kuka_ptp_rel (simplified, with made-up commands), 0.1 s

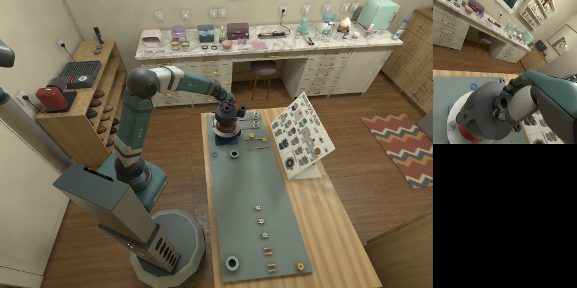R joints 23 21 105 18 -1, 598 -215 1124, -1 0 -100, 92 -39 -1, 33, tips 16 24 124, 22 71 125, 4 72 126. Torso joints 720. Base. Camera -245 -501 1921, 58 24 -78, 37 -93 0

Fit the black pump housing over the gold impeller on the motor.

PTP_REL {A1 -0.03, A2 0.08, A3 -0.18, A4 0.10, A5 0.02}
GRIP(18.0)
